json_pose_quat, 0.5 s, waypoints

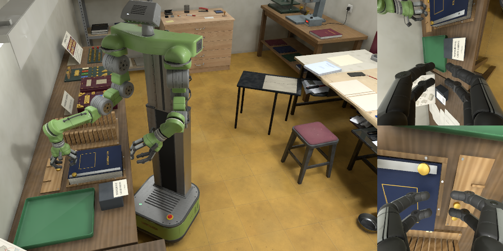R 528 -265 82, -3 -3 -100, 74 -67 -1, 35, tips 18 -25 131, 18 26 131, -18 24 130, -18 -24 130. L 472 185 278, 46 -59 -67, -41 52 -75, 20, tips 18 18 147, 18 -18 146, -18 -18 146, -18 18 147. Base. Camera 1285 895 1208, -72 -38 -58, -46 89 -1
{"right": {"position": [0.528, -0.265, 0.082], "rotation": [0.007, 0.914, 0.406, -0.022], "gripper": 0.035, "thumb": [0.018, -0.025, 0.131], "index": [0.018, 0.026, 0.131], "middle": [-0.018, 0.024, 0.130], "ring": [-0.018, -0.024, 0.130]}, "left": {"position": [0.472, 0.185, 0.278], "rotation": [0.132, -0.298, 0.863, -0.386], "gripper": 0.020, "thumb": [0.018, 0.018, 0.147], "index": [0.018, -0.018, 0.146], "middle": [-0.018, -0.018, 0.146], "ring": [-0.018, 0.018, 0.147]}, "base": [0.000, 0.000, 0.000]}

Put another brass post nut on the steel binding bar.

{"right": {"position": [0.534, -0.311, 0.082], "rotation": [0.021, 0.594, 0.804, -0.015], "gripper": 0.034, "thumb": [0.019, -0.025, 0.131]}, "left": {"index": [0.018, -0.018, 0.147], "middle": [-0.018, -0.018, 0.147]}}
